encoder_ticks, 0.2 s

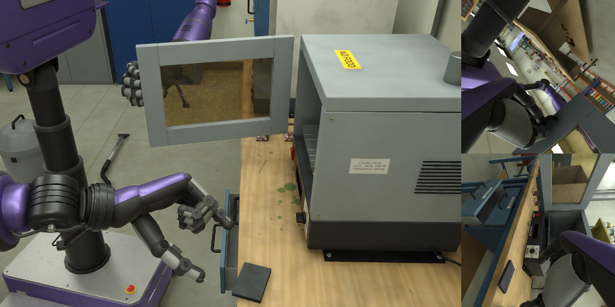R joints 6 64 -14 110 88 -28 -85, 778 -499 138, 79 -5 -61, 17 97 15, 79, tips 27 10 218, 26 154 219, 11 76 130, -17 70 116, -37 68 104. L joints 85 43 -130 127 -126 -38 85, 440 -46 257, 50 -85 18, 86 51 1, 0, tips 27 -66 218, 36 -90 218, 7 -93 219, -22 -94 211, -48 -94 191. Torso joints 592. Camera 988 -1104 772, -22 82 -53, 97 25 -1
2117,2772,1890,3304,3044,1732,1077,79,27,10,218,26,154,219,11,76,130,-17,70,116,-37,68,104,3017,2541,570,3497,611,1617,3015,0,27,-66,218,36,-90,218,7,-93,219,-22,-94,211,-48,-94,191,592

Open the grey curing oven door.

2149,2705,1846,3257,3020,1747,961,78,27,10,218,26,154,219,11,76,131,-17,70,116,-37,69,104,3055,2596,515,3509,511,1573,3095,0,28,-92,209,36,-84,215,7,-88,216,-22,-92,211,-48,-95,191,591
